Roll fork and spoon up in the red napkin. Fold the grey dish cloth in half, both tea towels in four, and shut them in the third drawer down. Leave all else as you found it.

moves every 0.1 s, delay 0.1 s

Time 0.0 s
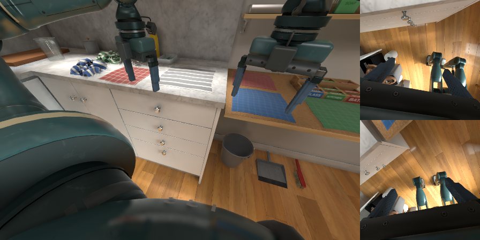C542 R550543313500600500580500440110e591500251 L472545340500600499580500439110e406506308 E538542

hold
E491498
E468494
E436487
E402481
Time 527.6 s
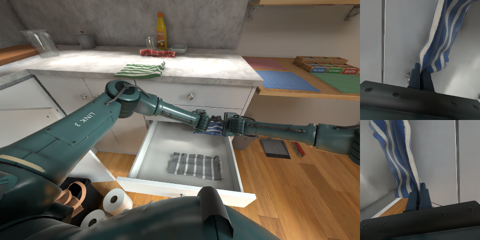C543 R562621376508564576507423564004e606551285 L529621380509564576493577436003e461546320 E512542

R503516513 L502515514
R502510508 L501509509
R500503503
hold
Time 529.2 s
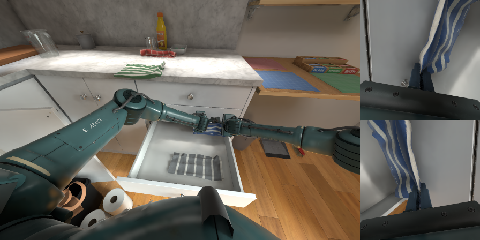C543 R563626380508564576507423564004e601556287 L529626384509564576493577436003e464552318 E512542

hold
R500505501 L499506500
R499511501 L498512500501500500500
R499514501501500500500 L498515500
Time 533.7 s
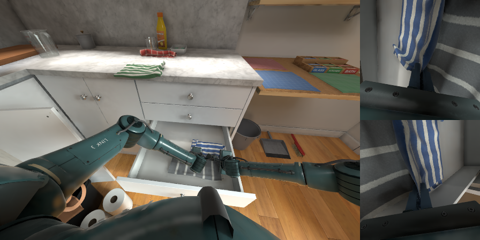C543 R558660342507577564509436576004e607572277 L524660346507576564492564424003e461572313 E512542

R500498501 L500497501
R500498501 L499497500
R500498501 L499498500
R501498501 L500498500
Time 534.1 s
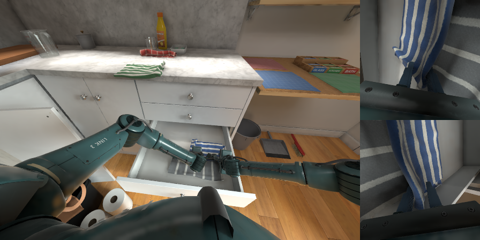C543 R558659343507577564509436576028e607571277 L524659346507576564492564424028e460571314 E512542

hold
R500499500
hold
hold
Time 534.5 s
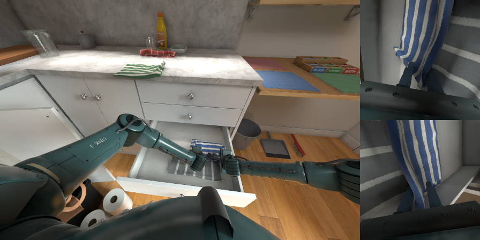C543 R559658343507577564509436576028e607571277 L524658346507576564492564424028e460571314 E512542

R499497494 L499497494
R498494488 L498494488
R498491485 L498491485
R498490485 L498490485e498493503
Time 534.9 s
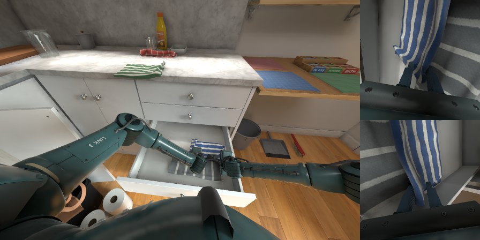C543 R558657340507577564508436576028e608571276 L524657343507576564492564424028e459571314 E512542

R498488485 L498488486499500500500
R498486486 L498486487
R497482488 L495483488
R495479489 L492479489
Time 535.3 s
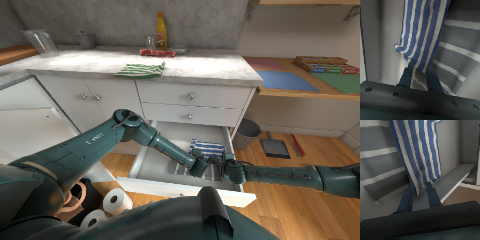C543 R557651333507577564509436576028e612569273 L523651337507577563492564423028e458568315 E512542

R495476491e506486501 L488476492
R494475494 L486475495
R494476498501500500500 L485476499
R495478501 L485477502501499500500e486482505
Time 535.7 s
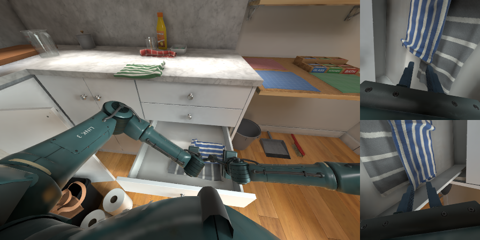C543 R555641330507577564508436576028e615564273 L518641334507577563492564424028e452562318 E512542

R495478504501500500500 L485478505
R495479504 L485480506501500500500
R495481506501500499500 L486482507501500500500
R496484507 L486483508501500500500
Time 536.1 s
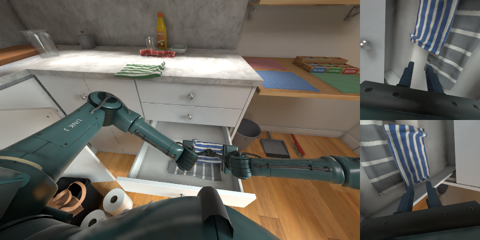C543 R553632331507576565508435575028e615560274 L511632336507576565492565424028e445555320 E512542

R496486508501500500500 L487485509501500500500
R497487508501500500500 L488487510
R497488509501500500500 L489489510501500500500
R498489509501500500500 L490490510
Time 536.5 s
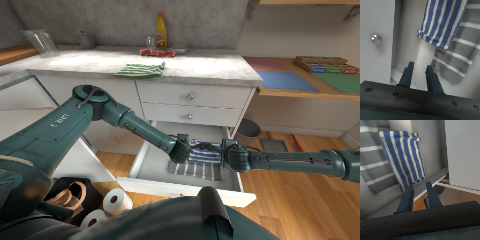C543 R551625335507575566508434574028e614556276 L505625340507575566492566425028e436549319 E512542

R498494506 L494494506
hold
hold
hold
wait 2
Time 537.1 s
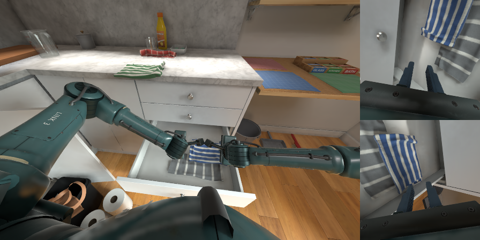C543 R551624337507574566508433574028e614556277 L504624342507575566492566426028e434547319 E512542

hold
R501501499
hold
R500500500
hold
B499500501
R500500500 B499501511
B499504528
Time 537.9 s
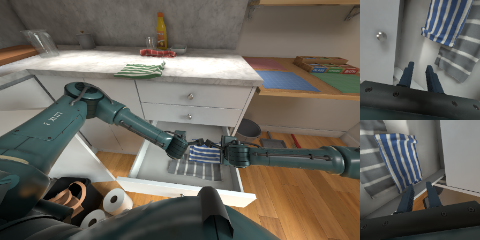C543 R551624336507574566508433574028e614556277 L504624342507575566492566426028e434547319 E512542

B499506545
B498508556
B498508558
B498506551
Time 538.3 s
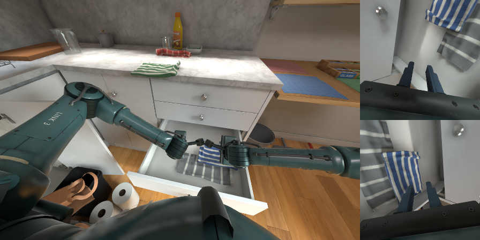C543 R551624336507574566508433574028e614556277 L504624342507575566492566426028e434547319 E512542

B499504536
B499502517
hold
hold
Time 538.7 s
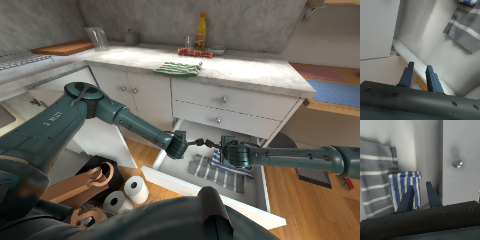C543 R551624336508574566508433574028e614556277 L504624342507575566492566426028e434547319 E512542

hold
hold
hold
R494492504504501499516 L494491506504501499516
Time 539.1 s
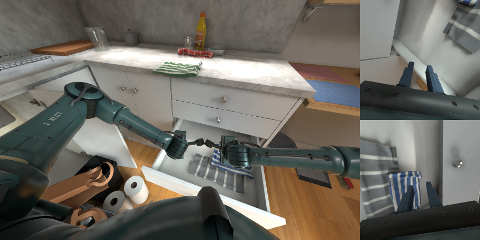C543 R551624336507574566508433574028e614556277 L504624342507575566492566426028e434547319 E512542

R487483509507502498500 L488483511508502498500
R483478512509502498500 L485478515509502498500
R484477513510502497500 L485477516510502498500
R483475514511502497500 L484475518511502497500
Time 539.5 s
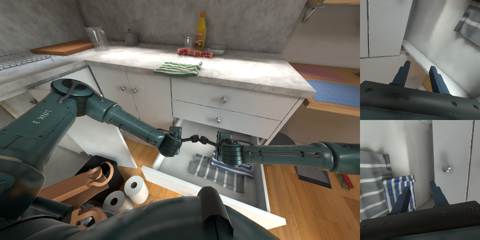C543 R546617340511567574508426566044e610556280 L499616347511567573492574433044e428545318 E512542

R481473516512502497500 L482474519512502497500
R479471518513503497500e476496518 L481471521513503497500e474487491
R478469519514503497500e472495519 L480469523514503497500e473487490
R478467520515503496500e471494518 L480467525515503496500e470492487
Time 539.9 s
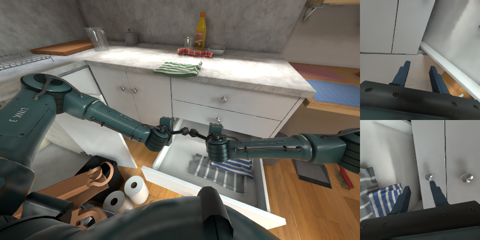C543 R536603348517550585507413549044e598555289 L490603356517550585493587451044e415539313 E512542

R477466521516503496500 L479466526516503496500e465503482
R476465522516503496500 L478465527516503496500
R476464523516503496500 L478464528516503496500
R477465523515503496500 L480464528516504496500
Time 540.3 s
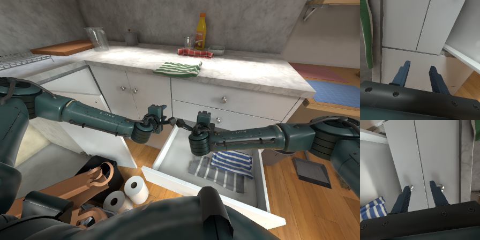C543 R527591356522530593504405530044e589553294 L482590366522530593496595470044e404539307 E512542

R477465524515503496500 L480465529515504497500
R479467523515503496500 L480468528514503497500
R480468522514503497500 L482469527514502496500
R482471521513502497500e472491506 L484472524513502497500e492499494
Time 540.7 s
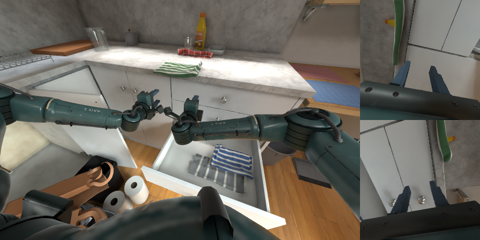C543 R516575367528506596500400506044e572550298 L472574380528506596501600494044e394539299 E512542

R484473521512502497500e473490504 L486474523512503497500e495497494
R486476519511502497500 L487476522511503497500
R487478517510502497500 L488478520510502497500
R488479516509502498500 L489480519509502498500
